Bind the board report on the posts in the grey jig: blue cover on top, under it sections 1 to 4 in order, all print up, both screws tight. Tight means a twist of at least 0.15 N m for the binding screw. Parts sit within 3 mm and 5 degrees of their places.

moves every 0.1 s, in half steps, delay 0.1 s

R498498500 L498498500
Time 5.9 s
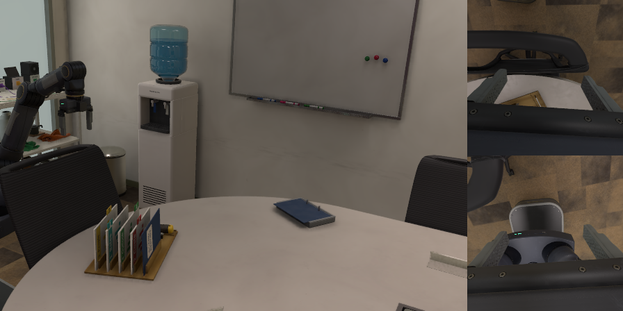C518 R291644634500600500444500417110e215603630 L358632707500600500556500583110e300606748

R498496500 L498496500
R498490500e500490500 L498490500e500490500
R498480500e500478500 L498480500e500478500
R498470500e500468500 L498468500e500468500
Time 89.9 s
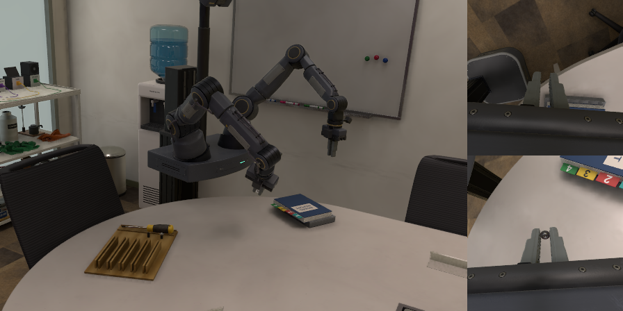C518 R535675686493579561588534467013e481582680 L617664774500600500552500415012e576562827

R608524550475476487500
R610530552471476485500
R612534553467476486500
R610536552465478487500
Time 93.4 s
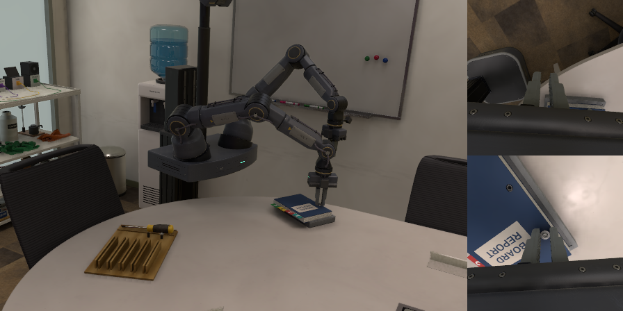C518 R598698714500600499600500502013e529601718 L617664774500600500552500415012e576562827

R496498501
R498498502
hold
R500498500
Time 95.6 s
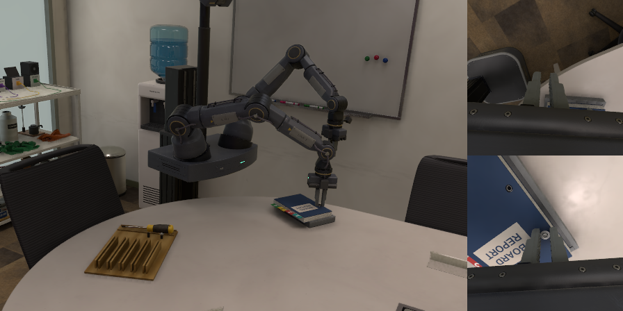C518 R598699715500600500600500502013e529601717 L617664774500600500552500415012e576562827

hold
hold
hold
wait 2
R496478501
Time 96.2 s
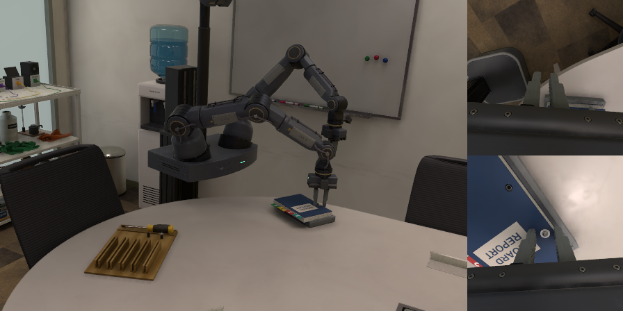C518 R598699714500600499600500502026e529601717 L617664774500600500552500415012e576562827

R489458498502500502503
R469456488505500505500
R442472473506500509500
R410484456509502515500
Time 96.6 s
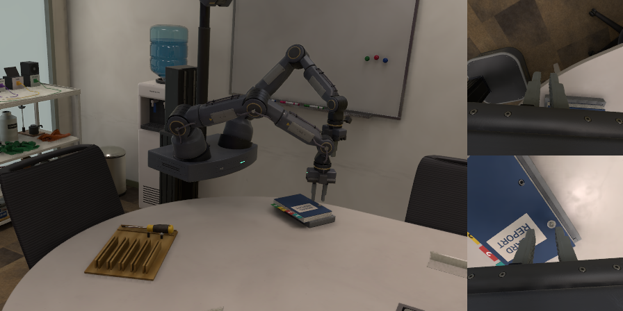C518 R594692713497600502600503502029e527596716 L617664774500600500552500415012e576562827

R388492447514502520500
R377494443516504521500
R377494443514504522500
R377492443515502524500
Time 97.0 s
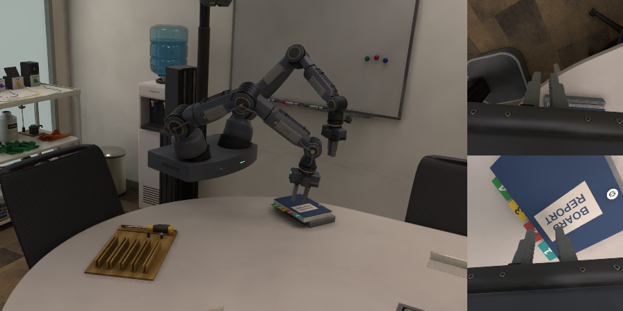C518 R570690701484598511599516501029e517589704 L617664774500600500552500415012e576562827

R376492441515502524500
R376492441515502524500
R374492441515502524500
R377494445514504520500
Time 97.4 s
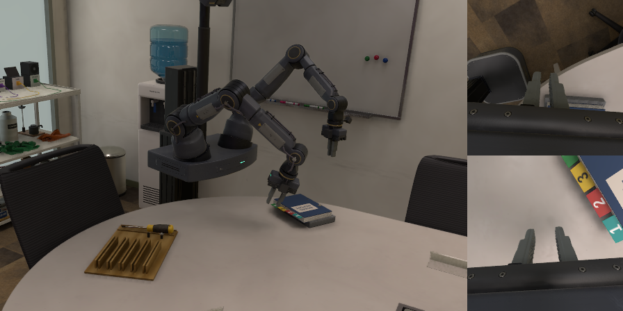C518 R544689689468592522595532502029e505585693 L617664774500600500552500415012e576562827

R379494444512506518500
R379496442509508515500
R381498446504512511500
R377500447499516506500
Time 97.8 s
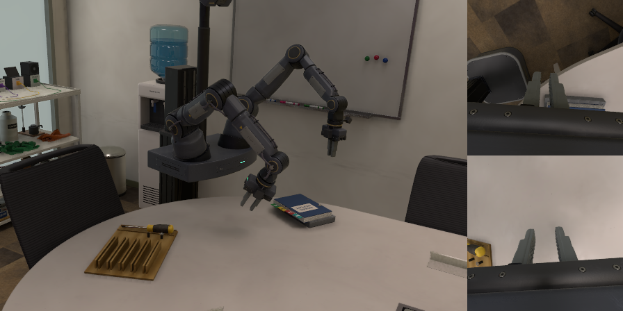C518 R518688676459586531590543500029e493584685 L617664774500600500552500415012e576562827

R383502452494520501500e437474488
R383506452487524496500
R385508453482526491500
R383512454475530487500
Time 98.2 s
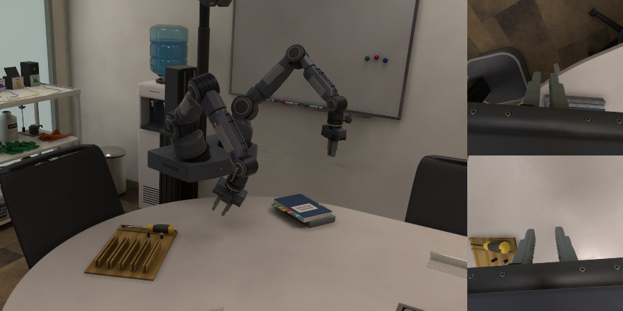C518 R493689666465588532589542483029e478579681 L617664774500600500552500415012e576563827

R381514454470536483500
R385514455470538481500
R385514453468538480500
R392512456468534480500
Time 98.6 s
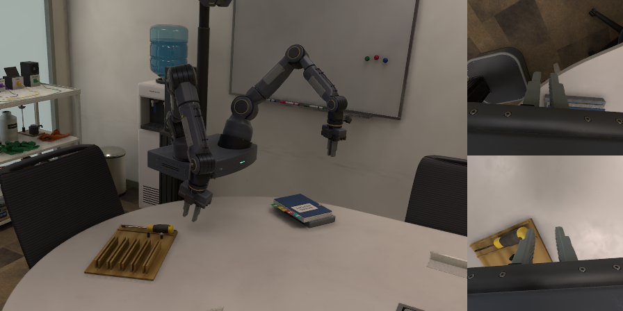C518 R471692657481596522586527456029e459571683 L617663774500600500552500415012e576563827

R401510460470532481500
R422508468477526486500
R449504479486516491500
R474500491491508496500
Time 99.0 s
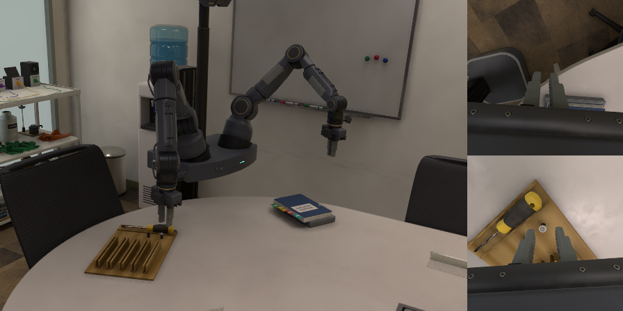C518 R449695647498600503574503433029e443569686 L617663774500600500552500415012e576563827

hold
hold
hold
R498500502
hold
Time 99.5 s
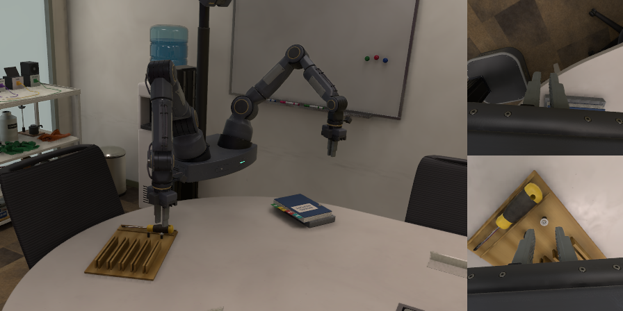C518 R447695647499600500573500431029e441568686 L617664774500600500552500415012e576563827

R501502504
hold
hold
hold
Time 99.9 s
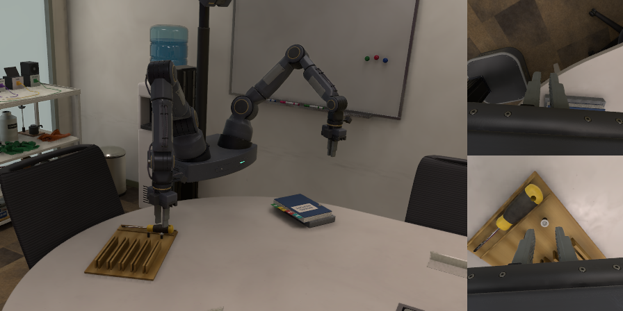C518 R447695647499600500573500431029e441569686 L617664774500600500552500415012e576563827

R498516502
R498534502
R498536502
R498530502
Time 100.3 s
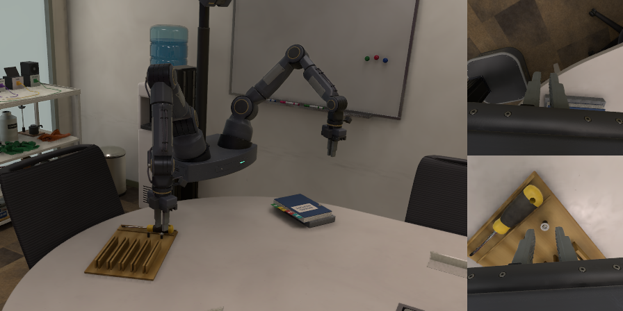C518 R447699647499600500573500431029e441571684 L617664774500600500552500415012e576563827

R498524502500500498500
R498522502
hold
R500502502
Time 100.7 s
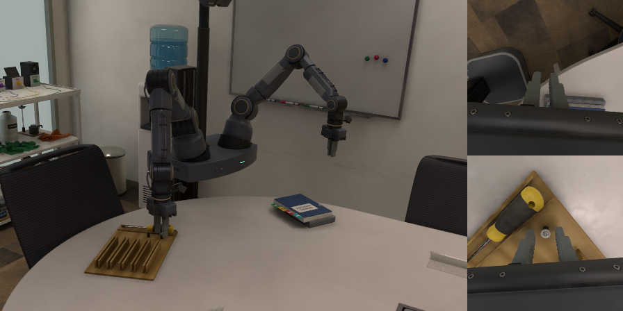C518 R447705647500600500573500431029e441575681 L617663774500600500552500415012e576563827

hold
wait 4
R500496500
hold
hold
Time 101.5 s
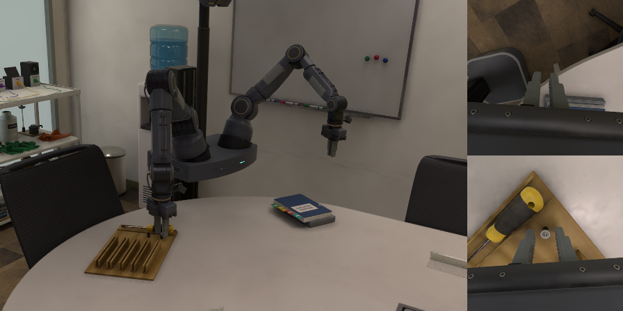C518 R447705647500600500573500431029e441576680 L617663774500600500552500415012e576563827

hold
R500500502500500500481
hold
hold
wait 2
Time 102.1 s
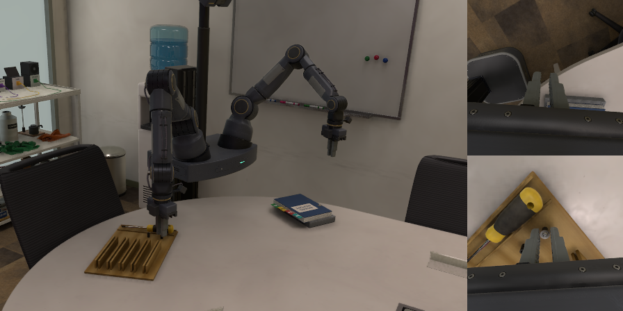C518 R447705647500600500573500431015e441576680 L617664774500600500552500415012e576563827

hold
R498498502500500500496
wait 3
R500480500
R500462502
R505456505
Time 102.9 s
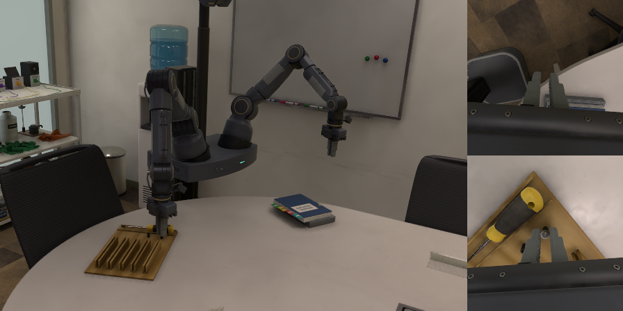C518 R447704647500600500573500431013e441575681 L617664774500600500552500415012e576563827

R514458509504498499500
R537462523510490498500
R565464538516484497500
R590462552522478498500
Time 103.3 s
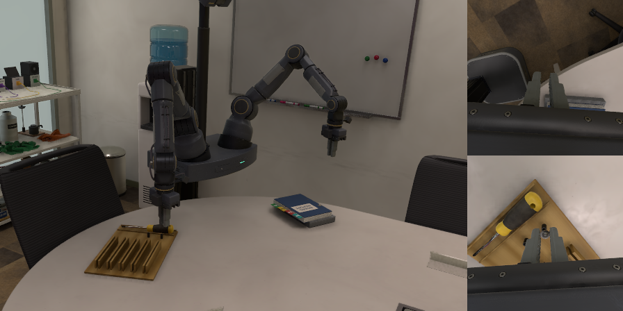C518 R451695649501600503575502434013e441569686 L617663774500600500552500415012e576563827

R604458561528474497500e538486507
R611454566530474496500
R609454566529474494500
R609456566527472495500
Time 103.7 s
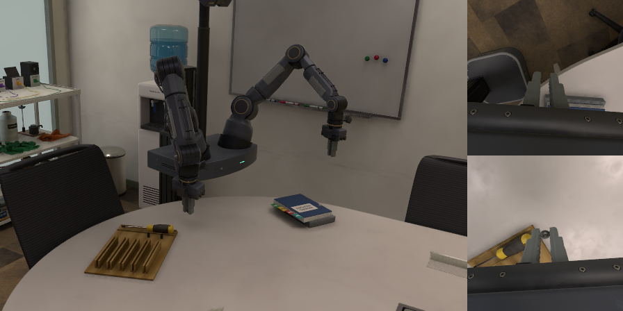C518 R473686661500598522586511449013e449565688 L617664774500600500552500415012e576563827

R610458564526472495500
R611464566524472495500
R609470566520472496500
R607476567515472495500
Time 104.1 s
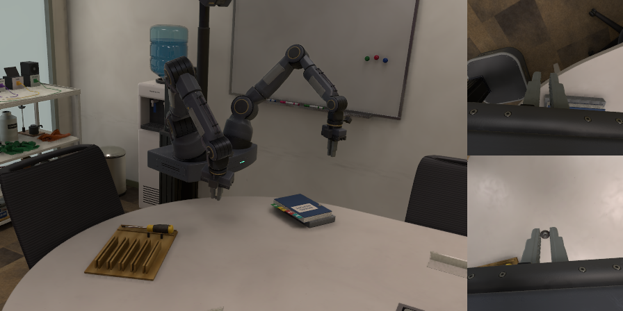C518 R496678675497592540594516471013e457566687 L617664774500600500552500415012e576563827

R609482566511472494500
R609492566505472493500
R606500565500472492500
R607506567496472489500
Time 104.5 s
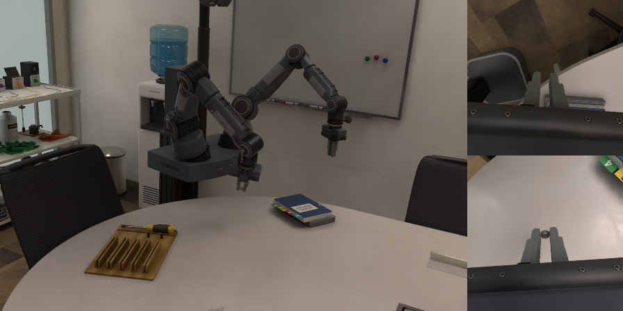C518 R517674687491588546598515490013e471570685 L617664774500600500552500415012e576563827

R604514565492472489500e583518518
R607522567486472489500
R604528565481472487500
R604534565479472486500
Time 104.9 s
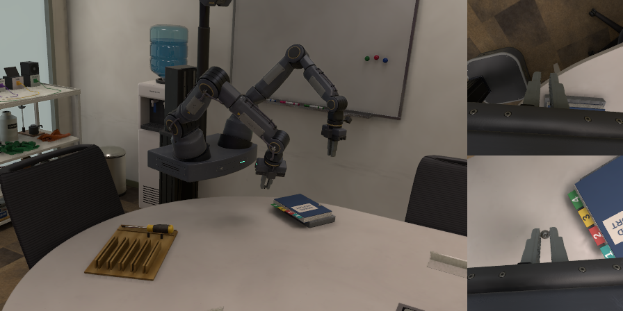C518 R540676701488591540599508511013e489575689 L617663774500600500552500415012e576562827

R604538565475472485500
R606540565474470483500
R604538563474472483500
R597536558475474485500
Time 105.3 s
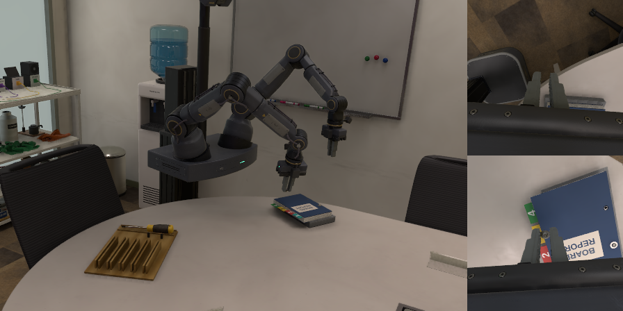C518 R566685717491598520594502534013e508581700 L617664774500600500552500415012e576562827

R588532554477476486500
R569524541484482489500
R546516526488488492500
R523508512
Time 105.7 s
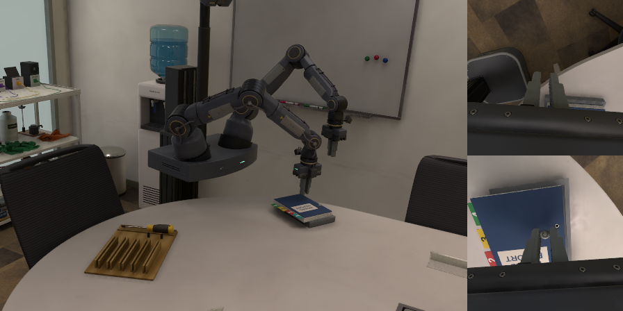C518 R585692729498600503587500550013e523588715 L617664774500600500552500415012e576562827

R505500503498498498500
hold
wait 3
R497498496
R495498497
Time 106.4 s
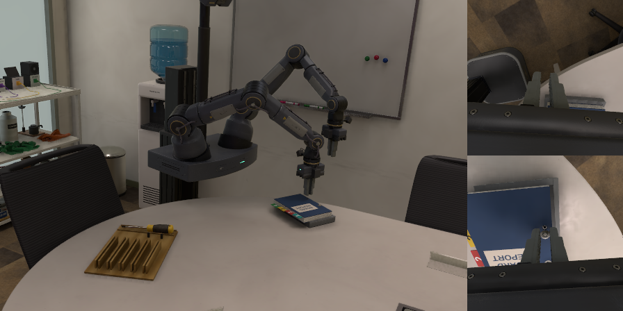C518 R588693731500600500585500552013e525590718 L617664774500600500552500415012e576562827

hold
hold
hold
R498502500
R498506500
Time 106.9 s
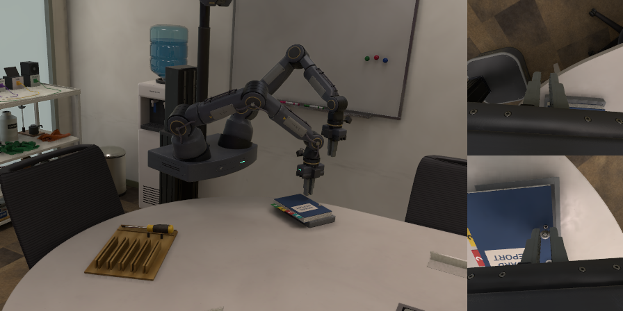C518 R588693730500600500585500552013e525589718 L617664774500600500552500415012e576562827

R496510503
R496510503
R496510501
R498508500
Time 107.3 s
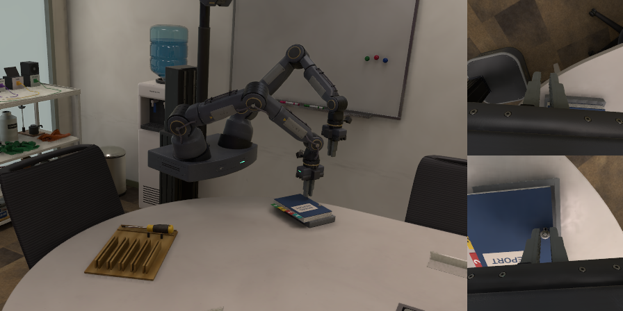C518 R588695731500600500585500552013e525591718 L617664774500600500552500415012e576562827

R498508498
R498508500
R498508500
R498498500
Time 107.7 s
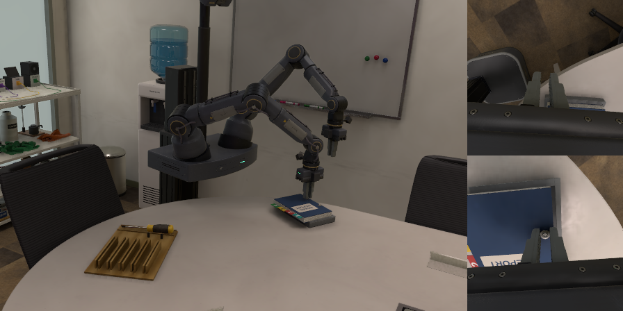C518 R588697731500600500585500552013e526592718 L617664774500600500552500415012e576562827

hold
hold
hold
hold
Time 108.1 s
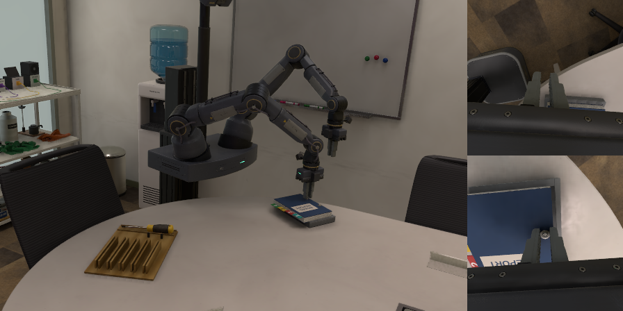C518 R588697731500600500585500552013e526592718 L617664774500600500552500415012e576562827

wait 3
R498500498
R496500499
hold
R494498501
hold
R496500503
R500500502
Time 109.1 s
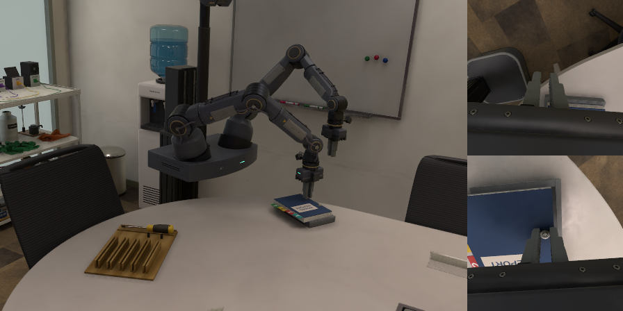C518 R587697731500600500585500552013e526591718 L617664774500600500552500415012e576562827

R502500500
R500500498
hold
hold
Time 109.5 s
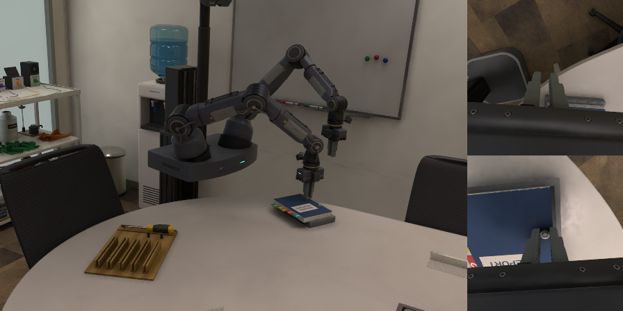C518 R588697731500600500585500552013e526592718 L617664774500600500552500415012e576562827

R496500501
R496502501
hold
R496502501
R496502501
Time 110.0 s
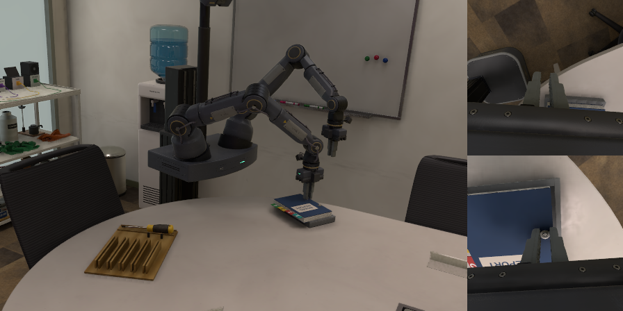C518 R588698731500600500585500552013e526592718 L617664774500600500552500415012e576562827

hold
hold
hold
R496498501500500500513
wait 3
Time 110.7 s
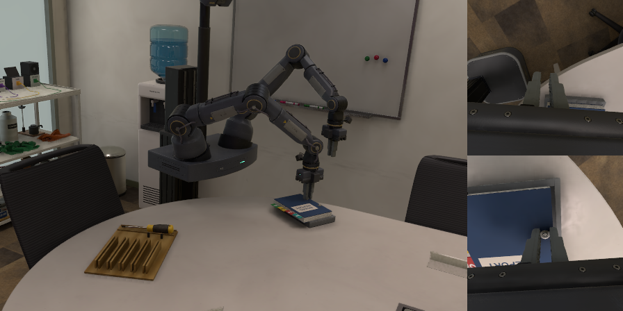C518 R588698731500600500585500552013e526592718 L617664774500600500552500415012e576562827

hold
hold
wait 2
R498478498500500500518
R495456493500504502500
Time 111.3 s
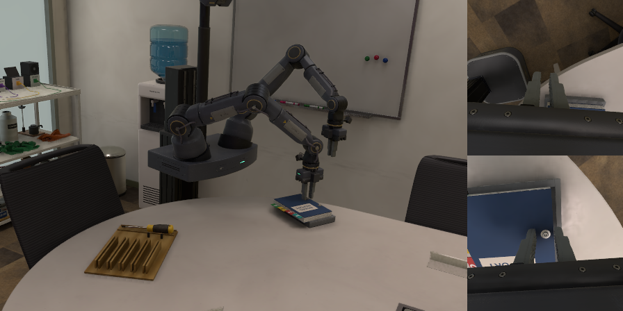C518 R588698731500600500585500552026e526592718 L617664774500600500552500415012e576562827

R484452471503522506500
R471464445506542511500
R457472415507562517500
R446474392508580521500
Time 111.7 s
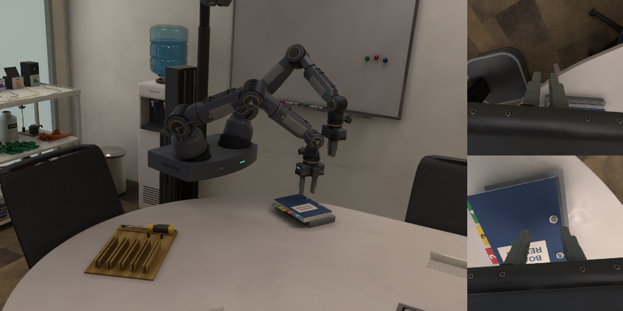C518 R586691727497600501590502543044e522588715 L617664774500600500552500415012e576562827

R442474383509588523500
R443476387511586524500
R444476389511586524500
R443476387509588525500
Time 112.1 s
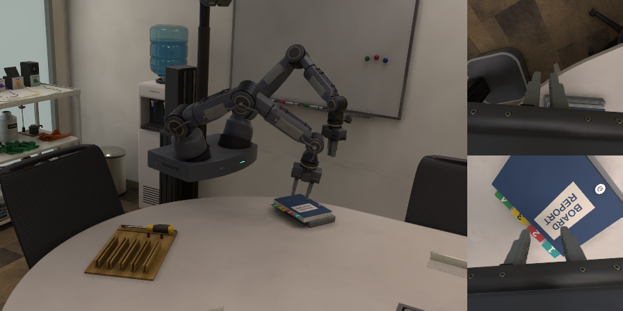C518 R574685701485598516596518479044e515588703 L617664774500600500552500415012e576562827

R446476390509586523500
R444476391509588523500
R442478401509586523500
R439482408509586523500
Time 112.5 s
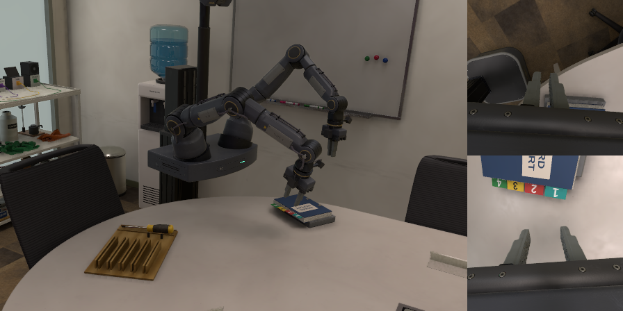C518 R562680677484593533558536427044e508592691 L617664774500600500552500415012e576562827

R437486419508586521500
R430486424507590523500
R426488435507590523500
R422492444507588523500
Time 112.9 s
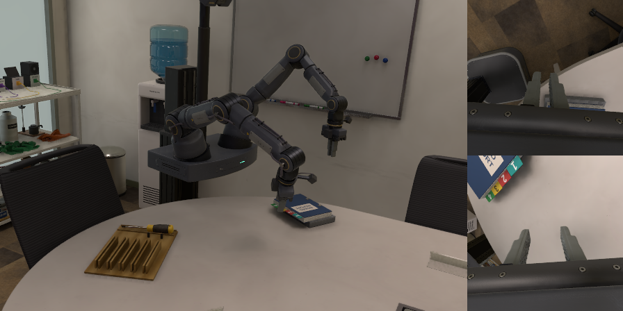C518 R549676659496589546497546411044e498595682 L617664774500600500552500415012e576562827

R417496453504588522500
R413500462502588522500
R407502473503588524500
R402504480503588524500
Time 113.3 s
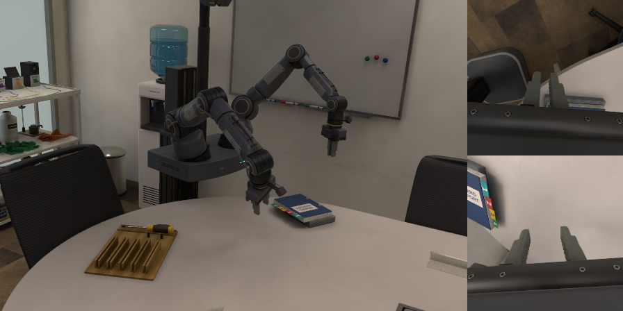C518 R531676648512588547436543436044e484588678 L617664774500600500552500415012e576562827

R396508490501588524500e451444520
R392512499501588524500e458444525
R387514508499588525500
R379516516499588525500
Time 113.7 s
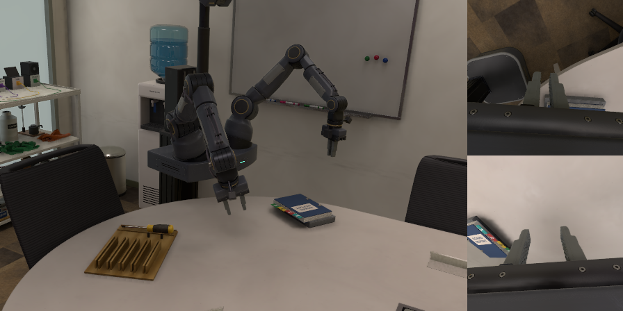C518 R510678645524590535405529492044e473576681 L617663774500600500552500415012e576562827

R376518522499586525500
R371520527499588527500
R371520529499588527500
R369520530499588527500
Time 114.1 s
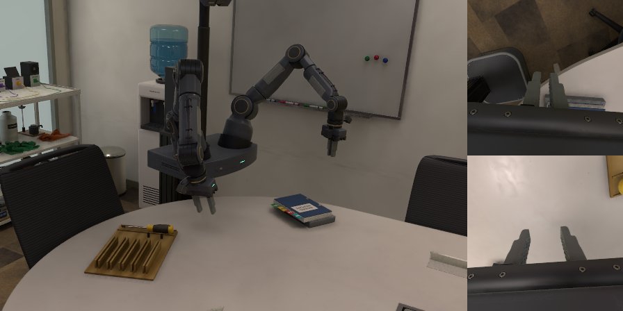C518 R483682649525595518416512553044e464565688 L617664774500600500552500415012e576562827

R367520530499588527500
R367520530499586525500
R375518528499582525500
R387516528498574523500
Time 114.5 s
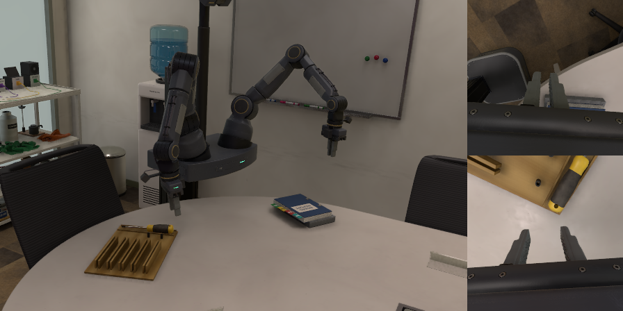C518 R455687655513599504465501594044e460562692 L617664774500600500552500415012e576562827

R413512523500558518500
R440508516498538513500
R469504508499520506500
R491500504
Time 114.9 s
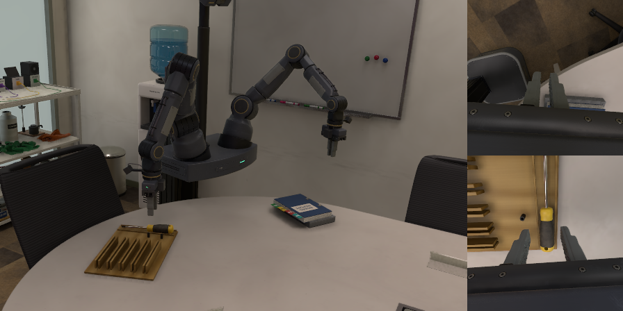C518 R436689660501600500509500600044e460563690 L617664774500600500552500415012e576562827

hold
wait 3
R500500502
R501500504
hold
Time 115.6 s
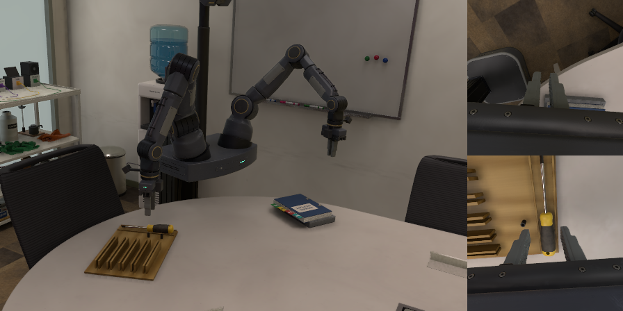C518 R435690660500600500512500599044e460563690 L617664774500600500552500415012e576562827

hold
hold
R500520502
R500544502
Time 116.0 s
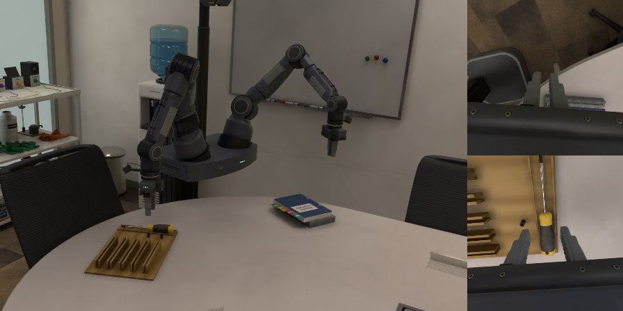C518 R435690660500600500511500599044e460563690 L617664774500600500552500415012e576562827

R498558500
R498558500
R498554502
R498544502
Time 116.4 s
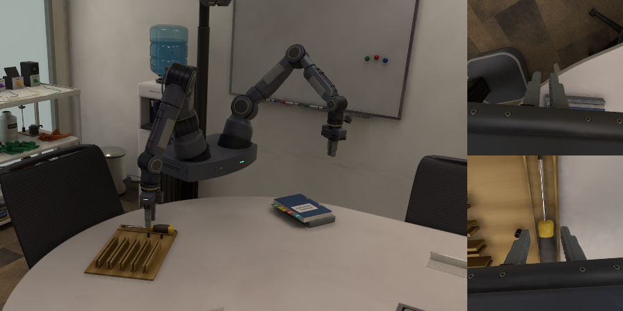C518 R435701660500600500512500599044e458571683 L617664774500600500552500415012e576562827

R500526502
R500508502
hold
R498498502
